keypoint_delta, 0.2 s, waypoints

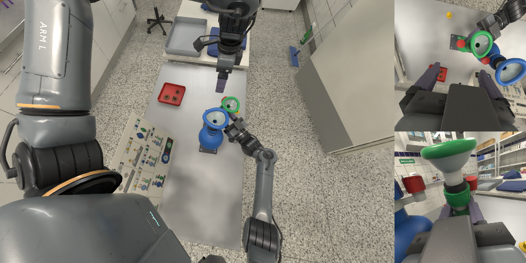R 119 585 345, -60 -15 78, 79 0 61, 38. L 90 408 384, 0 100 0, -17 0 -99, 94. Base. Head 49 67. Camera 1508, 0 92 39, 100 0 0

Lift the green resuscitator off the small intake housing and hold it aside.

R496489506528517525468516479 L500500500499500495501500504 B500500500 E499500
